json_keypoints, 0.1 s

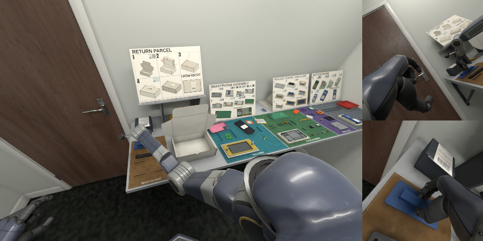R 689 -96 22, 0 -1 -100, 96 -30 0, 18, tips 15 30 124, 24 63 126, 6 63 125, -10 41 58, -21 41 53. L 431 280 173, 64 -51 -57, -45 35 -82, 42, tips 15 -8 118, 15 -86 119, 7 -44 74, -10 -40 66, -21 -39 60. Base. Head -30 40. Camera 108 -42 663, 66 -38 -65, -50 -87 0
{"right": {"points": [689.1, -95.5, 141.6, 670.3, -90.5, 21.6, 706.9, -101.8, 21.6], "thumb": [14.8, 29.8, 124.1], "index": [23.9, 62.9, 125.5], "middle": [6.3, 63.2, 125.3], "ring": [-9.6, 40.6, 57.6], "little": [-21.4, 40.6, 52.7]}, "left": {"points": [353.4, 340.9, 241.8, 416.6, 291.2, 147.5, 444.8, 269.3, 198.5], "thumb": [15.3, -7.6, 117.9], "index": [14.8, -86.0, 118.8], "middle": [6.6, -43.6, 73.9], "ring": [-10.0, -40.3, 66.0], "little": [-21.4, -38.9, 59.7]}, "base": [0.0, 0.0, 0.000], "head": [-0.524, 0.699]}

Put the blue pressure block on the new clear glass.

{"right": {"points": [690.0, -95.0, 159.7, 678.9, -92.1, 39.7, 701.1, -99.0, 39.7], "thumb": [16.8, 52.8, 116.1], "index": [22.2, 49.9, 121.5], "middle": [5.9, 51.0, 120.0], "ring": [-10.5, 41.6, 56.5], "little": [-21.2, 40.8, 52.0]}, "left": {"points": [353.3, 340.9, 242.0, 416.5, 291.2, 147.6, 444.8, 269.3, 198.7], "thumb": [15.2, -7.6, 117.9], "index": [14.8, -86.2, 118.8], "middle": [6.6, -43.2, 73.5], "ring": [-10.0, -40.4, 66.0], "little": [-21.2, -39.4, 59.3]}, "head": [-0.521, 0.699]}
